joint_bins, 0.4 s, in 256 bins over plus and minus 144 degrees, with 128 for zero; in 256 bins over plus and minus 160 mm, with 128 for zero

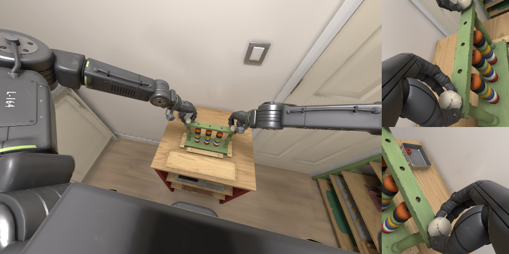R joints 107 43 -127 121 49 -42 72, 484 -103 1009, -1 0 -100, 88 47 0, 21, tips 11 21 104, 20 55 105, 5 55 105, -8 35 47, -18 35 43. L joints 111 43 -131 114 79 -24 21, 485 104 1009, 0 1 -100, -58 81 1, 21, tips 12 -22 104, 20 -55 105, 5 -56 105, -8 -36 47, -18 -35 43. Torso joints 807. Base. Head 12 54. Camera 126 15 1468, 57 12 -81, 21 -98 0

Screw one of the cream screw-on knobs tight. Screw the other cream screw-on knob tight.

125 119 132 127 132 103 160 20 128 128 128 128 128 128 128 128 128 128 128 128 128 128 128 113 128 148 114 157 104 70 19 128 128 128 128 128 128 129 127 129 128 128 128 128 128 128 128 128 128 128 128 128
